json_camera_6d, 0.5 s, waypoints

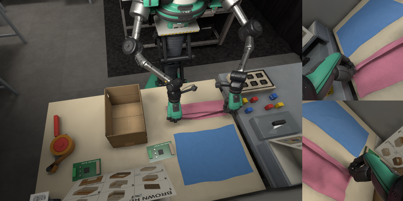R 134 88 952, -5 34 94, 16 93 -33, 0, tips 19 50 121, 24 58 126, 5 52 124, -12 50 121, -28 52 109. L 429 45 981, -3 33 94, -17 -93 32, 0, tips 18 -49 121, 19 -61 126, 4 -51 123, -12 -51 122, -27 -54 109. Base. Camera 1711, 0 -51 -86
{"right": {"position": [0.134, 0.088, 0.952], "rotation": [0.986, -0.138, 0.097, 0.163, 0.931, -0.326], "gripper": 0.000, "thumb": [0.019, 0.050, 0.121], "index": [0.024, 0.058, 0.126], "middle": [0.005, 0.052, 0.124], "ring": [-0.012, 0.050, 0.121], "little": [-0.028, 0.052, 0.109]}, "left": {"position": [0.429, 0.045, 0.981], "rotation": [-0.986, 0.149, -0.079, -0.166, -0.932, 0.322], "gripper": 0.000, "thumb": [0.018, -0.049, 0.121], "index": [0.019, -0.061, 0.126], "middle": [0.004, -0.051, 0.123], "ring": [-0.012, -0.051, 0.122], "little": [-0.027, -0.054, 0.109]}, "base": [0.000, 0.000, 0.000]}

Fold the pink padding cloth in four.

{"right": {"position": [0.129, 0.056, 0.948], "rotation": [0.986, -0.137, 0.095, 0.161, 0.933, -0.323], "gripper": 0.000, "thumb": [0.021, 0.077, 0.104], "index": [0.019, 0.034, 0.115], "middle": [0.005, 0.044, 0.120], "ring": [-0.012, 0.050, 0.121], "little": [-0.028, 0.052, 0.109]}, "left": {"position": [0.424, 0.013, 0.976], "rotation": [-0.985, 0.149, -0.081, -0.167, -0.933, 0.318], "gripper": 0.000, "thumb": [0.021, -0.077, 0.104], "index": [0.020, -0.036, 0.116], "middle": [0.004, -0.047, 0.120], "ring": [-0.012, -0.051, 0.122], "little": [-0.027, -0.055, 0.109]}, "base": [0.000, 0.000, 0.000]}
